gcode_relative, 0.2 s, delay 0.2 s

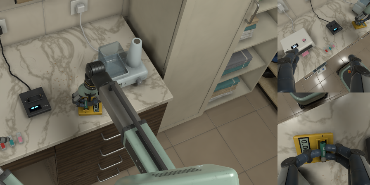R 651 -123 829, 5 13 -99, 35 93 14, 8, tips 0 -14 130, 12 11 131, -12 11 131. L 557 284 1038, 51 -29 -81, -59 -81 -8, 126, tips 0 75 145, 12 -74 147, -12 -74 147. Camera -176 251 2306, 44 -34 -83, -45 -88 12

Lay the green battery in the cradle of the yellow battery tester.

T1 G91 G1 X0.0 Y0.2 Z0.7 A0.0 B0.0 C0.0 S7.6
T1 M100 (thumb) 0.0 -9.5 6.5
T1 M100 (index) 0.0 6.5 3.1
T1 M100 (middle) 0.0 6.5 3.1
